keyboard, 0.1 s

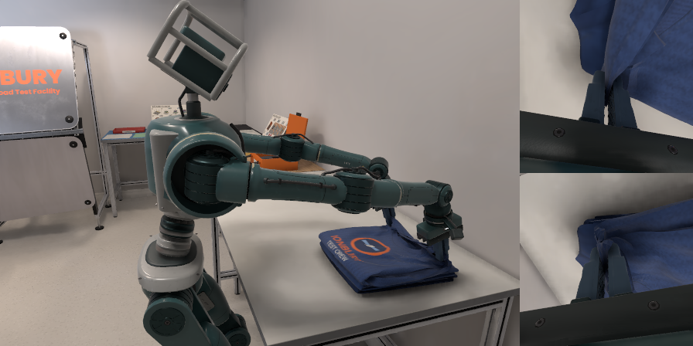R 519 497 846, 28 95 13, -92 31 -24, 6. L 459 497 1076, 32 95 5, -91 32 -25, 6. Base. Camera 581, 0 28 96, 100 1 0

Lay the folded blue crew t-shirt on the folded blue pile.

R> d2 f2 x2 L> d1 f2 w1 x2
